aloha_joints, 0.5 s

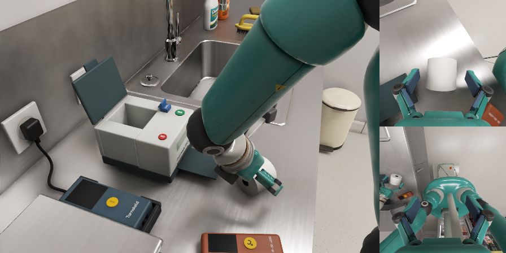R joints -59 27 57 -11 113 56, 298 57 377, 0 0 -100, 0 -100 0, 96. L joints 75 -5 137 42 47 -139, 243 406 41, 51 -29 -81, -49 -87 1, 96. Torso joints 539. Camera -191 384 495, 73 29 -62, 36 -93 0
[1.301, -0.090, 2.395, 0.731, 0.825, -2.417, 1.00, -1.031, 0.472, 0.994, -0.193, 1.974, 0.981, 1.00, 0.539]

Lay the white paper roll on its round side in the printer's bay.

[0.984, -0.247, 2.349, 0.209, 0.744, -1.541, 1.00, -1.031, 0.472, 0.992, -0.193, 1.974, 0.981, 1.00, 0.539]
